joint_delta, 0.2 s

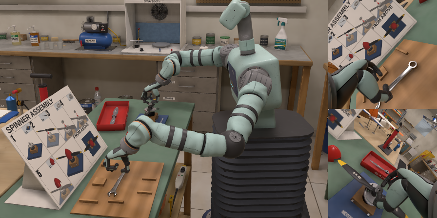R joints 81 46 -63 121 86 -118 138, 496 -69 94, 2 11 -99, 98 -18 0, 8, tips 15 24 91, 15 51 92, 6 37 54. L joints 35 62 -3 79 90 -81 14, 587 464 45, 1 0 -100, -98 20 -1, 14, tips 14 -21 90, 14 -58 92, 5 -37 62. Torso joints 200. Base. Camera 415 1499 683, 1 -93 -36, -100 -1 -1

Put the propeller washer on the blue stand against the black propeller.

R497499499500495501499492t501509496i501492496m500500500 L500500500500500500500501t500501500i499500500m500500500 B500500500
